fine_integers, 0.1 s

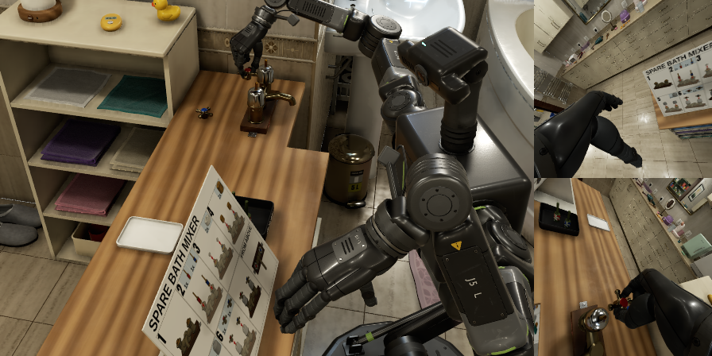R 369 -611 989, 0 0 -100, 88 47 0, 6, tips 15 31 124, 15 61 126, 7 44 63, -10 42 56, -22 42 51. L 406 393 1215, 0 0 -100, -100 0 0, 96, tips 15 12 123, 21 -106 124, 4 -106 125, -13 -107 122, -28 -104 102. Base. Camera 579 870 1838, -14 -76 -64, -99 16 2
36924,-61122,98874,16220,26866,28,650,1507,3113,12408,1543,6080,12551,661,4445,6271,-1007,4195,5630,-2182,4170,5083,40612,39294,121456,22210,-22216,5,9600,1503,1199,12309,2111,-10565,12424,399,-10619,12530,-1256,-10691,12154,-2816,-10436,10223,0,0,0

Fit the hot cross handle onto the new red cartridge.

34695,-61678,98767,16399,26789,44,0,1601,4394,12045,1733,4847,12164,659,4484,6241,-1013,4201,5630,-2144,4156,5080,40556,39274,121498,22218,-22222,-2,9600,1502,1198,12309,2111,-10565,12424,399,-10619,12530,-1256,-10691,12154,-2816,-10436,10223,2,5,0
